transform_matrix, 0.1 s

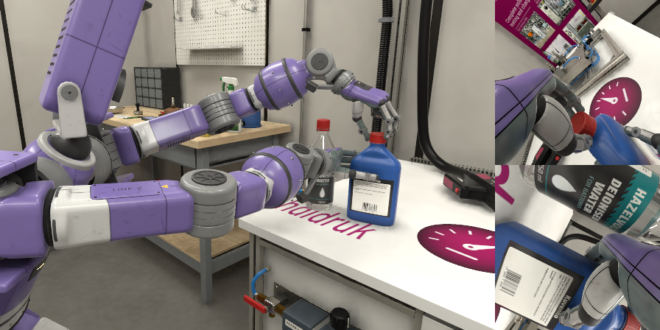R 749 248 126, 98 -6 -18, 7 100 0, 57, tips 14 8 124, 21 80 125, 4 79 125, -13 78 122. L 759 240 225, 31 2 -95, -77 58 -24, 33, tips 16 -22 124, 23 -69 125, 5 -70 126, -10 -43 56. Camera 465 -666 393, -2 96 -26, 100 2 0
right matrix: -0.179 0.065 0.982 0.749 0.012 0.998 -0.064 0.248 -0.984 0.000 -0.179 0.126; gripper: 0.057; thumb: 0.014 0.008 0.124; index: 0.021 0.080 0.125; middle: 0.004 0.079 0.125; ring: -0.013 0.078 0.122
left matrix: -0.549 -0.774 0.315 0.759 -0.811 0.585 0.025 0.240 -0.203 -0.242 -0.949 0.225; gripper: 0.033; thumb: 0.016 -0.022 0.124; index: 0.023 -0.069 0.125; middle: 0.005 -0.070 0.126; ring: -0.010 -0.043 0.056

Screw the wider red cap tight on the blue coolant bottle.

right matrix: -0.178 0.064 0.982 0.749 0.012 0.998 -0.063 0.248 -0.984 0.000 -0.179 0.126; gripper: 0.042; thumb: 0.015 0.045 0.117; index: 0.020 0.065 0.123; middle: 0.004 0.066 0.122; ring: -0.013 0.073 0.121
left matrix: -0.547 -0.773 0.322 0.760 -0.811 0.584 0.025 0.239 -0.208 -0.248 -0.946 0.225; gripper: 0.024; thumb: 0.016 -0.021 0.124; index: 0.023 -0.070 0.125; middle: 0.005 -0.071 0.126
